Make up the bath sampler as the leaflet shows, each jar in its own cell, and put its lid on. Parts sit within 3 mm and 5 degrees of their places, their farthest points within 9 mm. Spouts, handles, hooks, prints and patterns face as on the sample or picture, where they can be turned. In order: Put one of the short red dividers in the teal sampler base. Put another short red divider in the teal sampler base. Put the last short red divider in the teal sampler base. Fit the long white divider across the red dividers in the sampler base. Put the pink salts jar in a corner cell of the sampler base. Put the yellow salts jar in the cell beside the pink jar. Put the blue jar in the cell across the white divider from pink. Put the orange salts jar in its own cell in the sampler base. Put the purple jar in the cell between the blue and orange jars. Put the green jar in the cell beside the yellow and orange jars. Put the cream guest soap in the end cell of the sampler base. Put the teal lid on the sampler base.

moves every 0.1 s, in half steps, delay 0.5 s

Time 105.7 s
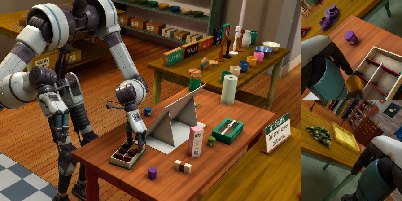C527 R423704552508594467550467420030t521523653i522593655m508554593e316718636 L495753617500600500437500578029t522477653i522409655m509445583e492736747

R544508590503466501500 L506392506497492495500m500500501e547442474
R548510595499464505500 L511390514497492495500e552440478
R550512599495464508500 L517392525497492495500e558436488
R550512598493464509500 L527402537494492494500e574434511
R551510597495462508500 L539410554489492493500e573452536
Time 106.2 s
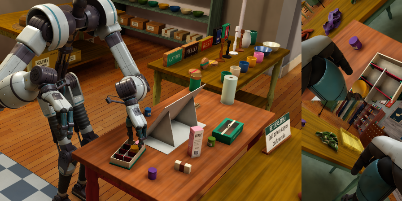C527 R428705561513594470557468425031t521522653i522593655m508554593e315720638 L495743617501600499436501577029t521476653i522408655m509446592e495733744

R552512599498462508500 L552442576481492492500e555496572
R552510599499464505500 L561472590473492490500e543530607
R551508600499464505500 L566494595471492490500e535542628
R551510600500462504500 L567502597473492490500e528540632
R551508597500462504500e532494476 L568500594481492492500e523524624
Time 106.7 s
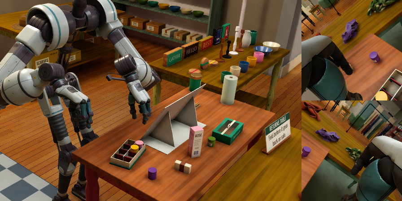C527 R441708586518594472579469447031t521522653i522593655m508554593e313719639 L499714622507600495431509572029t521476653i522408655m509446593e510717741

R550510596500464504500e542502477 L567502593492492495500e521510609
R550510596499464503500e549506477 L568500590500492496500e524498598
R551512597499464503500e555510479 L568502590503492498500e523492593
R551510597499462503500e564516483 L568500590503492498500e520486593
R551510597499462503500e573522486 L568498590503494498500e517482595
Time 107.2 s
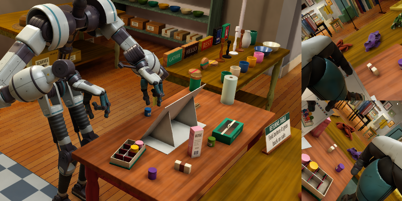C527 R455711613521595476594474478031t521522653i522593655m508554593e316715634 L515706644516595473428530562029t521476653i522408655m509446593e521722769

R551512597499464503500e579526492 L566500591506494499500e513482595
R551510597498464501500e586528495 L566498591505492497500e510478594
R551508597498464501500e588528499 L568498590503492498500e508474595
R551512597498464501500e593530503 L568500590503494498500e505472597
R550510596498464501500e595528506 L568496590505494497500e500468598
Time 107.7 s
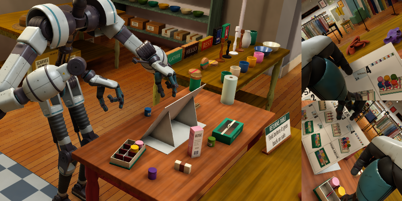C527 R468714639524595482597477510031t521522653i522593655m508554593e330718628 L534705669522593472425535556029t521476653i522408655m509446593e527722797

R549510597498464501500e596526512 L568498590505492497500e496464595
R547508591502466503500e599520513 L567498588503492498500e492460596
R547508582509468511500e599514513 L567498588503494498500
R540506567516472519500 L568498590505494497500
R536504553522478524500 L568498590505492497500
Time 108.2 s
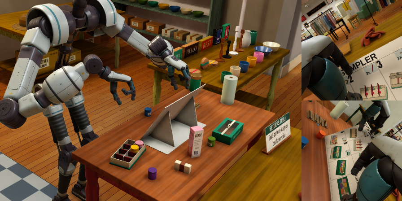C527 R482717666528595488588480542031t521522653i522593655m508554593e353725627 L552705693526594477422534552029t521476653i522408655m509446593e530716823

R530506543523482526500 L567498588506492499500
R527506537522484529500 L567496588509494499500
R525508534520486530500 L567496588511494498500e487438571
R527510533518486531500 L567498588510492497500e484436568
R525514534517486529500 L565498585508492498500
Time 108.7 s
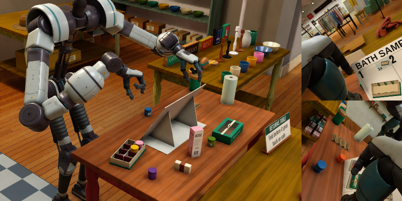C527 R495719689522598500573483566031t521522653i522593655m508554593e379730630 L570705718529594482420534549029t521476653i522408655m509446593e528705849

R526514536517484529500 L559498579503494498500
R526520536516484530500 L547498563501496497500
R529522536514484531500 L533498543
R529532541513482530500 L519498524501498497500
R528540544510480524500
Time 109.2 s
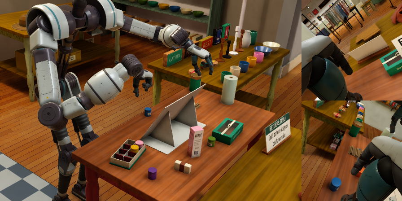C527 R501721700494598521566488574031t521522653i522593655m508554593e399729634 L589704742532594492417532546029t521476653i522408655m509446593e523690868

R525550541508482516500
R521556534504486511500
R515560526501492506500
R509562518498494501500
R504556511e499498494
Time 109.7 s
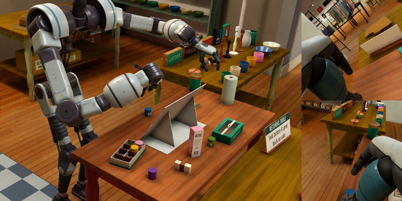C527 R507727711463588532557494582031t521522653i522593655m508554593e417729643 L600704757534594495416533544029t521476653i522408655m509446593e519680879

R502544503500498500500e494492483
R501526497e496496489 L500500500
R500512500
hold
R500498500
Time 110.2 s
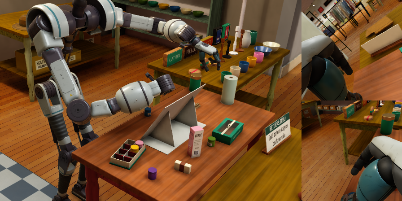C527 R511742719451582529547496588031t521522653i522593655m508554593e425731652 L600704757534594495416533543029t521476653i522408655m509446593e519680879

hold
Re500486484
Re501462460
Re505446446
Re507440445
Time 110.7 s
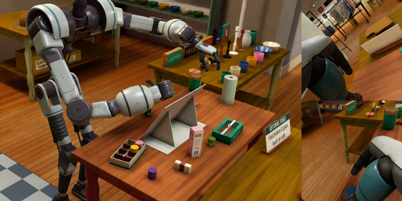C527 R511748720450582529546496589031t521522653i522593655m508554593e425731650 L600704757534594495416533543029t521476653i522408655m509446593e519680879

R498502501e507438449
Re509436453
Re512436458
Re512436462
Re514434466
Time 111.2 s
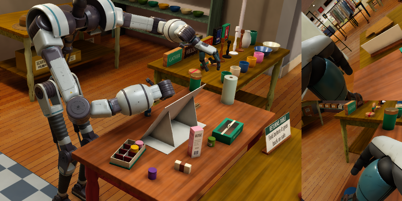C527 R511748720450582529546497589031t521522653i522593655m508554593e426724643 L600704757534594495416533543029t521476653i522408655m509446593e519680879

R500500500e517434469
Re517434474
R500500500e519432477
Re519430482
Re520434486
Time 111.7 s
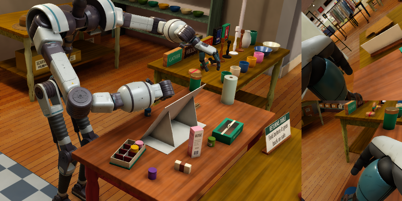C527 R511748720450582529546497589031t521522653i522593655m508554593e429706631 L600704757534594495416533543029t521476653i522408655m509446593e519680879

Re522432489
Re524434493
R498500501e523434496
R499500498e521444499
Re510470501
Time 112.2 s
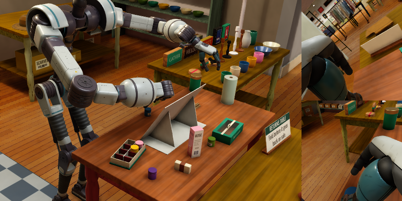C527 R511748720451582529546496589031t521522653i522593655m508554593e434688624 L600704757534594495416533543029t521476653i522408655m509446593e519680879

hold
hold
hold
hold
R499500503499496498500
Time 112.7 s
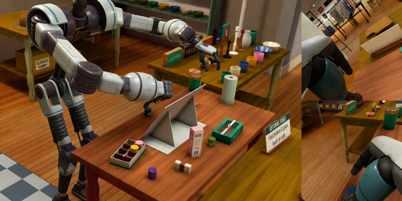C527 R511748720451582529546496589031t521522653i522593655m508554593e440671623 L600704757534594495416533543029t521476653i522408655m509446593e519680879

R498500501497492495500
R498500501496484489500
R499498503494478485500
R498498504493472481500e521482511
R497500502492470479500
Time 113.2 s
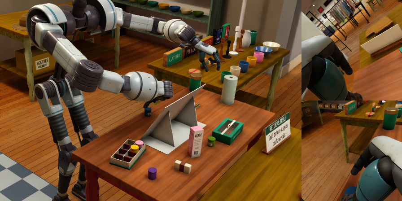C527 R511748720451582529546496589031t521522653i522593655m508554593e440670623 L600704757534594495416533543029t521476653i522408655m509446593e519680879

R497500502494470478500
R497498502496470477500
R496498500497470479500
R496500500498470478500e508490505
R496500500498468478500
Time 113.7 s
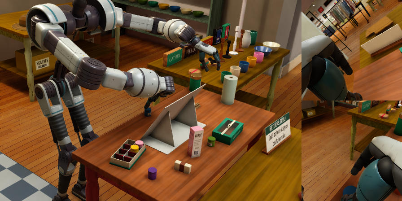C527 R511748720458589516528496596031t521522653i522593655m508554593e443668625 L600704757534594495416533543029t521476653i522408655m509446593e519680879

R494500501501468478500
R494500501502470480500
R496502498503470477500
R496500498504472479500e495500496
R495502499504476484500
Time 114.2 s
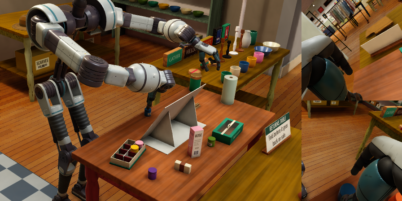C527 R511749720475597503499496600031t521522653i522593655m508554593e445665626 L600704757534594495416533543029t521476653i522408655m509446593e519680879

R497500499504482488500
R497500499502488492500
hold
hold
R500500500500500500500
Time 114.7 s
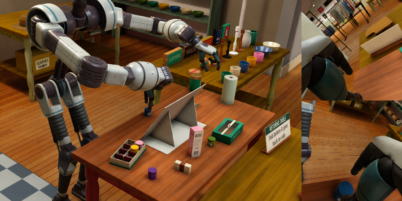C527 R510749719494600501471497596031t521522653i522593655m508554593e445666625 L600704757534594495416533543029t521476653i522408655m509446593e519680879

hold
Rt500502500i500498500
R500502500500504500500t500501500i500499500
R502502499500510500500t500504500i500495500m500500499
R502504499501520502500t500501500i500498500e486496488
R502504499500528500500i500498500
R500506500500534500500t500505499i500495499m500500499
R500506500502536499500t500502500i500500499m500500501
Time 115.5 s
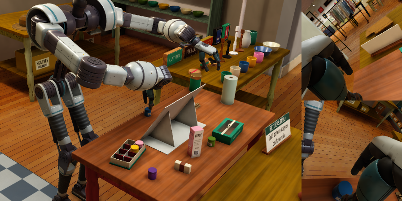C527 R510749719500600502464498593031t521522653i522593655m508554593e444667625 L600704757534594495416533543029t521476653i522408655m509446593e519680879

R499506498502536499500i500501500e473492479
R500506500502532499500
R502510499502524499500
R502516499502516499500
R500520500
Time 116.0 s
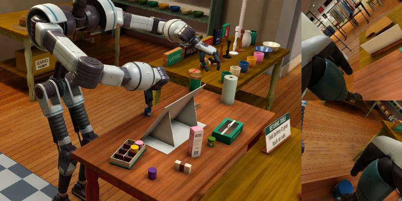C527 R511750719500600502483498599026t522525653i522589655m508554592e440666622 L600704757534594495416533543029t521476653i522408655m509446593e519680879

R500522500e502506503
R500516500
hold
hold
Rt500501500i500498500
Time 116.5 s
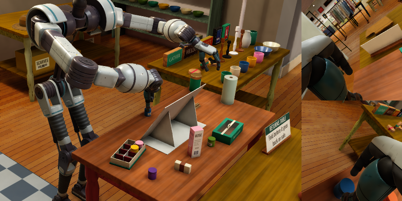C527 R511753719501600503509497600025t521527653i522590655m508554593e435665618 L600704757534594495416533543029t521476653i522408655m509446593e519680879

Rt500504500i500495500
hold
Rt500504500i501495500
Rt500499500i500499500
Rt500503499i500496499m500500499
Rt501508498i501492498m500500496
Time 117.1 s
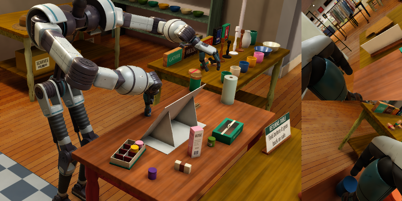C527 R511756719501600503510497599025t521527653i522589655m508554593e435666618 L600704757534594495416533543029t521476653i522408655m509446593e519680879

Rt501512498i502489498
R500498500m500500496
R500486500m500500496
R500472500500502500500i501489497m500500496
R500462500500508500500m500500496
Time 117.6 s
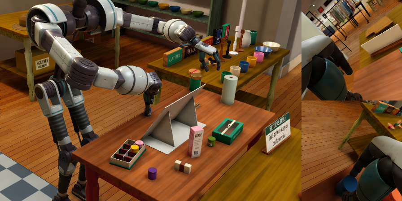C527 R511756719501600503510497599020t522529653i523585655m508554593e435666618 L600704757534594495416533543029t521476653i522408655m509446593e519680879

R499460498500516500500m500500496
R499458494500526500500e484450484
R497460490500534500500t501511498i501490498m500500496
R496460486500538500500
R492466484501538502500
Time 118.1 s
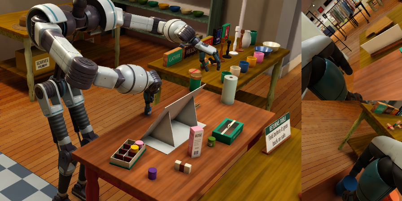C527 R511753719501600503510496599018t522531653i523584655m509554586e435665618 L600704757534594495416533543029t521476653i522408655m509446593e519680879

R493468481502538499500m500501498e475438485
R494472478501538497500
R494476474501538497500
R491478470501538497500
R489482467500538496500
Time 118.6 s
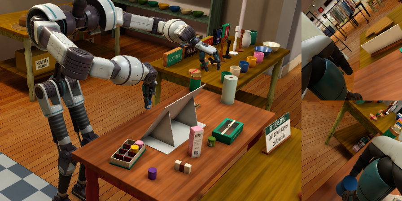C527 R510742717502600503535497594018t522531653i523584654m509554580e430652614 L600704757534594495416533543029t521476653i522408655m509446593e519679879

R489484467499538494500
R489486467500538493500
R490488464501538490500
R488490461500536488500
R488490461500536488500
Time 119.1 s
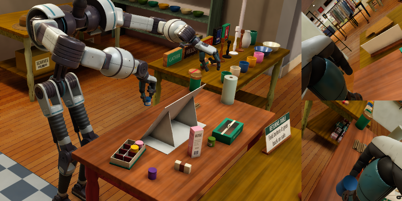C527 R509735711505600502565495576019t522531653i523584654m509555579e421639609 L600704757534594495416533543029t521476653i522408655m509446593e519680879

R487494459502536487500
R487496459501536486500e443550490
R488498456501536486500e447546492
R488498456501536486500e450544495
R485504455502536487500
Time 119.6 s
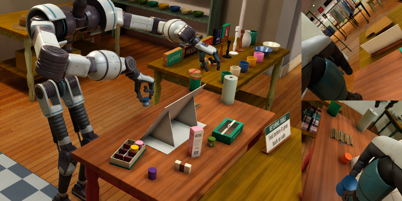C527 R506731701512599500587489549019t522531653i523584654m509555579e405650603 L600704757534594495416533543029t521476653i522408655m509446593e519680879

R486500453504536488500
R486502453506536490500
R487502452505536492500e472528503
R488502453504536495500e482518501
R488502453505538497500e488516503
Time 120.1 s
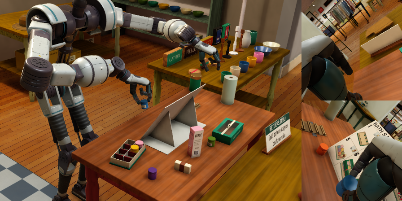C527 R503730689524597496596477517019t522531653i523584654m509555579e390664600 L600704757534594495416533544029t521476653i522408655m509446593e519680879

R490502452507538500500e492512502
R490500452508536502500e498508504
R490502452509536507500e503504501
R492502451510536508500e507500500
R492500451508536509500e510498501
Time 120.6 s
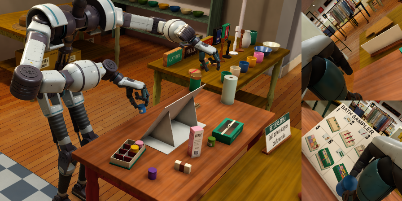C527 R499729676530595491594469483019t522531653i523584654m509555579e380672600 L600704757534594495416533543029t521476653i522408655m509446593e519680879

R490500452509536511500e513498502
R491500454509536511500e514496501
R493504453508536514500e517496501
R493504453507536512500e517496501
R492506451507536512500
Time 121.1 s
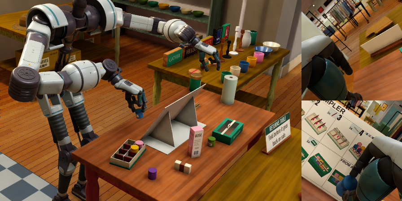C527 R496730662524597490583474450019t522531653i523584654m509555579e378674600 L600704757534594495416533543029t521476653i522408655m509446593e519680879

R492508451507536512500
R494508450506536510500
R492514451505536509500
R490520452502536508500
R490530457500534504500e511510503
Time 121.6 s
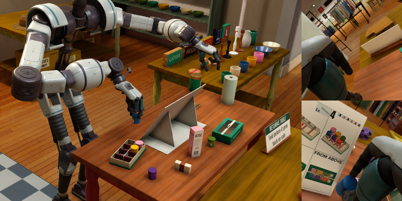C527 R493730650512599493563487423019t522531653i523584654m509555579e380673601 L600704757534594495416533543029t521476653i522408655m509446593e519679879

R492538463499528503500
R496536477498518501500
R498532489
R499520498500502500500
hold
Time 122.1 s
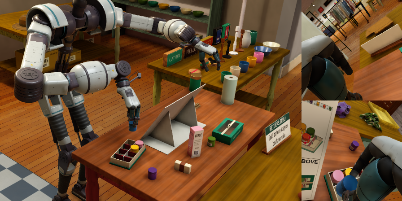C527 R490734636502600497534496406019t522531653i523584654m509555579e383675601 L600704757534594495416533543029t521476653i522408655m509446593e519680879

hold
hold
R500510500
R499522503
R499532503
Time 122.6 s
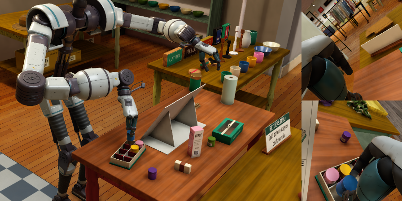C527 R488742631501600496520496402019t522531653i523584654m509555579e384679602 L600704757534594495416533543029t521476653i522408655m509446593e519680879

R498534501e502510503
R498532501
R500526500
R500522500
R500518500
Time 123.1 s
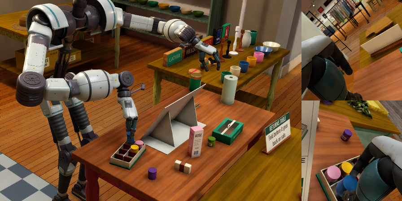C527 R488745631501600497520496402019t522531653i523584654m509555579e384680602 L600704757534594495416533543029t521476653i522408655m509446593e519680879

R500510500
Rt502511498
hold
hold
Rt501506499i501495499
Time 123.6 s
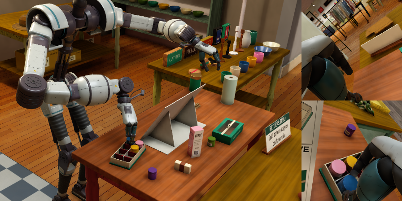C527 R488753631501600496520496402019t522531653i523584654m509555579e384683603 L600704757534594495416533543029t521476653i522408655m509446593e519680879

Rt499500500i500499500
Rt499499500i500501500
hold
Rt500499500i500501500
Ri500501500
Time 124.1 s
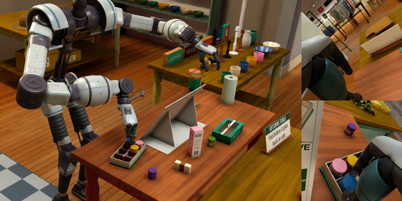C527 R488754631501600496520496402019t522531653i523584654m509555579e384684604 L600704757534594495416533543029t521476653i522408655m509446593e519680879

Rt500497500i499503500
hold
Rt500498500i500502500m500499504
Rm500500507
R500494500m500500507
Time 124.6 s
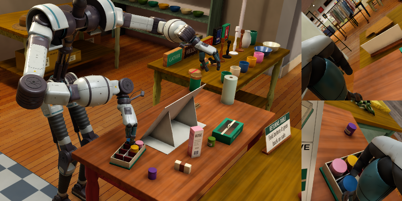C527 R488754631501600496520496402022t522529653i522586655m509555579e384684604 L600704757534594495416533543029t521476653i522408655m509446593e519680879

R500480500m500500508
R500466500498494501500t500497500i499503500m500500507
R500458500499484503500t500496500i499504500m500499505e489470490
R502456503499474503500m500500503e484462489
R504456507499466503500i500502500
R505460509498462504500
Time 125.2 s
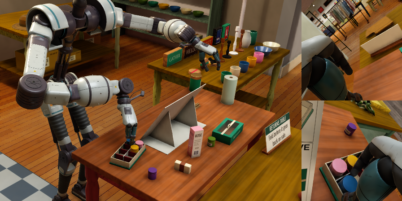C527 R488753631501600496520496402025t521526653i522589655m509555585e384684603 L600704757534594495416533543029t521476653i522408655m509446593e519680879

R507464512498462504500
R509468515499462503500
R509472518499462503500
R511474522498462501500e484474493
R514476524497462499500e487476494
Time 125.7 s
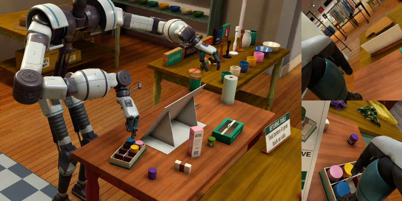C527 R489743632500600495537496407031t521523653i522593655m509554592e380676601 L600704757534594495416533543029t521476653i522408655m509446593e519679879

R516480527496462498500e486484497
R516484530495462496500e487490498
R517488532494462494500e487492498
R518494534496462493500e490496499
R519494535495462491500e490498499
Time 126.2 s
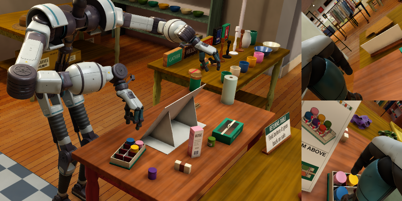C527 R491735636498600493565496424031t521523653i522593655m509554592e376670599 L600704757534594495416533543029t521476653i522408655m509446593e519680879

R518496538494464490500e493502500
R521496539496464489500e493502500
R521500539496464489500e494502501
R521502539496464489500e496504500
R521500539496462489500e498502501
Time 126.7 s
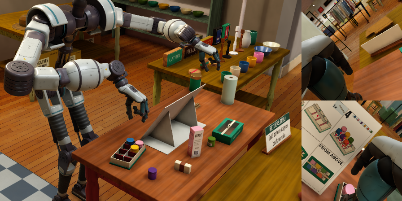C527 R496730644505599488589490455031t521523653i522593655m509554592e374667599 L600704757534594495416533543029t521476653i522408655m509446593e519679879

R521502539494462490500e504500500
R524500539494464490500
R523502542494464494500
R525500541493462497500
R525500541493462497500
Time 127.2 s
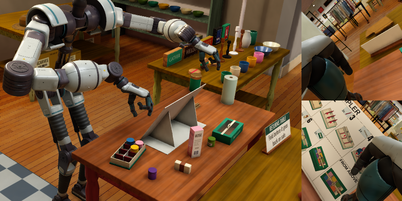C527 R502729655519597486597480488031t521523653i522594655m509554592e373667599 L600704757534594495416533543029t521476653i522408655m509446593e519679879

R525502541493462500500e542464500
R525502541492462502500
R527498542492462502500
R526502543492462502500
R527500545492462502500
